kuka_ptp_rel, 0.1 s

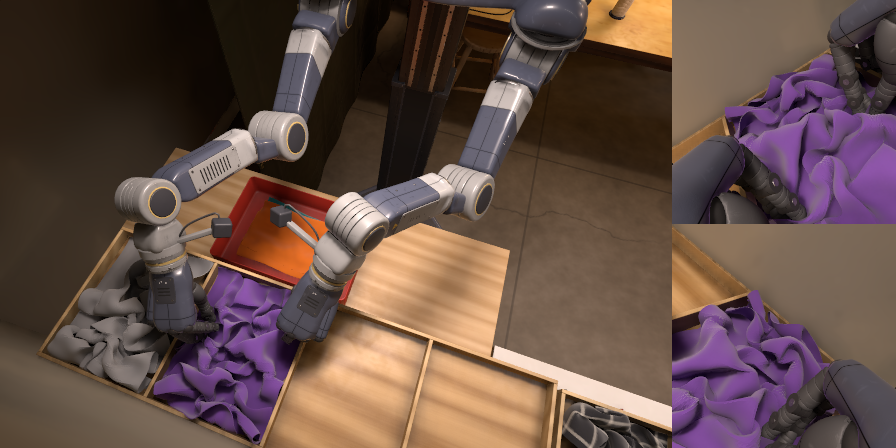R joints 0 78 19 37 7 -81 -23, 738 -184 401, -1 20 -98, 95 30 5, 0, tips 16 37 126, 25 51 126, 7 52 127, -9 40 58, -21 40 52. L joints -12 72 -24 51 18 -78 29, 684 -53 400, 1 -21 -98, -99 10 -4, 0, tips 14 -34 125, 24 -46 124, 6 -50 125, -10 -41 61, -20 -39 55. Torso joints 710. Base. Camera 821 83 1092, -43 -17 -89, -34 94 -1

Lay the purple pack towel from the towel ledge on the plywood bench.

R: GRIP(0.5)
R: SET_little({little_x -0.3, little_y 1.0, little_z -1.1})
